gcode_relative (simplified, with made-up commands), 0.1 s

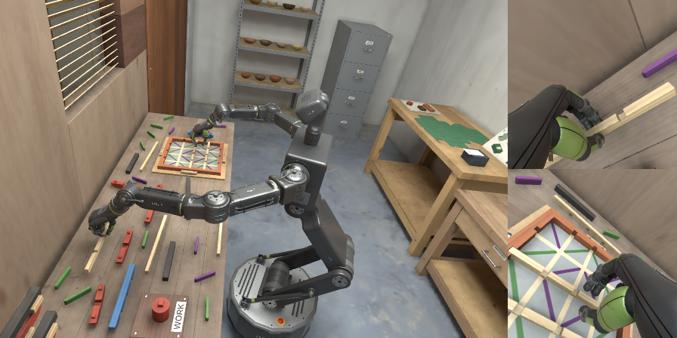R 597 -191 95, 1 -1 -100, 95 30 0, 21, tips 15 29 124, 24 64 126, 7 65 125, -10 40 66, -21 39 60. L 652 525 58, 0 0 -100, -94 -34 0, 8, tips 15 -34 124, 24 -56 126, 6 -57 125, -10 -40 61, -21 -40 55. Base. Camera -1 1247 984, 16 -82 -54, -95 -28 14

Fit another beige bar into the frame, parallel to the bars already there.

T1 G91 G1 X-0.1 Y0.5 Z0.1 A0.0 B0.0 C0.0 S20.9
T2 G91 G1 X0.2 Y-0.5 Z14.5 A0.0 B0.0 C0.0 S0.0
